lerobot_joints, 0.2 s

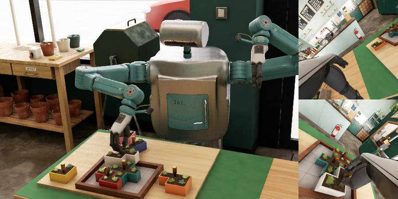R joints 115 44 -102 115 58 -90 101, 561 -218 111, 4 -1 -100, 87 -49 4, 7, tips 15 35 124, 24 58 125, 7 57 126. L joints 136 71 -66 125 101 -108 56, 383 299 344, 1 0 -100, -100 -1 -1, 96, tips 15 12 123, 21 -106 124, 4 -106 125. Torso joints 209. Base. Camera 1916 227 861, -91 -21 -36, -21 98 -6
{"right_j1.pos": 115.0, "right_j2.pos": 43.6, "right_j3.pos": -101.8, "right_j4.pos": 114.6, "right_j5.pos": 57.8, "right_j6.pos": -89.9, "right_j7.pos": 101.3, "right_grip.pos": 7, "right_thumb_x.pos": 15.4, "right_thumb_y.pos": 35.5, "right_thumb_z.pos": 123.7, "right_index_x.pos": 24.1, "right_index_y.pos": 57.6, "right_index_z.pos": 125.4, "right_middle_x.pos": 6.7, "right_middle_y.pos": 57.0, "right_middle_z.pos": 125.5, "left_j1.pos": 136.3, "left_j2.pos": 70.7, "left_j3.pos": -66.0, "left_j4.pos": 125.1, "left_j5.pos": 101.1, "left_j6.pos": -107.6, "left_j7.pos": 56.3, "left_grip.pos": 100, "left_thumb_x.pos": 15.2, "left_thumb_y.pos": 12.0, "left_thumb_z.pos": 123.1, "left_index_x.pos": 21.2, "left_index_y.pos": -105.7, "left_index_z.pos": 124.2, "left_middle_x.pos": 4.1, "left_middle_y.pos": -106.2, "left_middle_z.pos": 125.3, "t1.pos": 209.3, "forward.pos": 0.0, "left.pos": 0.0, "turn_left.pos": 0.0}

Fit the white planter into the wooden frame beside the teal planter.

{"right_j1.pos": 114.8, "right_j2.pos": 43.3, "right_j3.pos": -101.9, "right_j4.pos": 114.5, "right_j5.pos": 57.7, "right_j6.pos": -90.1, "right_j7.pos": 101.4, "right_grip.pos": 0, "right_thumb_x.pos": 16.4, "right_thumb_y.pos": 52.6, "right_thumb_z.pos": 117.6, "right_index_x.pos": 22.2, "right_index_y.pos": 49.5, "right_index_z.pos": 122.1, "right_middle_x.pos": 6.0, "right_middle_y.pos": 47.6, "right_middle_z.pos": 121.1, "left_j1.pos": 136.3, "left_j2.pos": 70.8, "left_j3.pos": -66.0, "left_j4.pos": 125.1, "left_j5.pos": 101.1, "left_j6.pos": -107.6, "left_j7.pos": 56.3, "left_grip.pos": 100, "left_thumb_x.pos": 15.2, "left_thumb_y.pos": 12.0, "left_thumb_z.pos": 123.1, "left_index_x.pos": 21.2, "left_index_y.pos": -105.7, "left_index_z.pos": 124.2, "left_middle_x.pos": 4.1, "left_middle_y.pos": -106.2, "left_middle_z.pos": 125.3, "t1.pos": 209.4, "forward.pos": 0.0, "left.pos": 0.1, "turn_left.pos": 0.0}
